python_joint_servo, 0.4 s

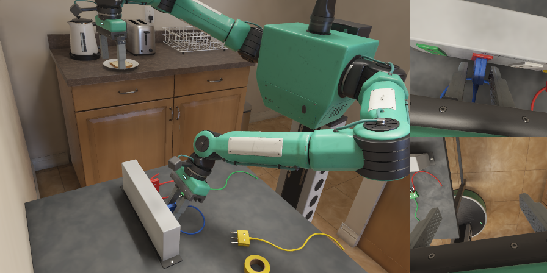R joints 121 45 -107 83 -69 97 -143, 640 -315 355, 0 0 -100, 0 -100 0, 110. L joints 91 28 -109 98 -123 60 -104, 674 79 58, 49 -7 -87, -14 -99 0, 30. Torso joints 655. Camera 1017 574 638, -57 -65 -50, -78 62 8
right.servo_j([2.105, 0.781, -1.871, 1.455, -1.212, 1.698, -2.500])
right.gripper.move(0.110)
left.servo_j([1.582, 0.481, -1.910, 1.714, -2.153, 1.048, -1.810])
left.gripper.move(0.030)
torso.move(0.655)

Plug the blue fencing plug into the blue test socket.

left.servo_j([1.578, 0.478, -1.911, 1.706, -2.154, 1.044, -1.812])
left.gripper.move(0.027)
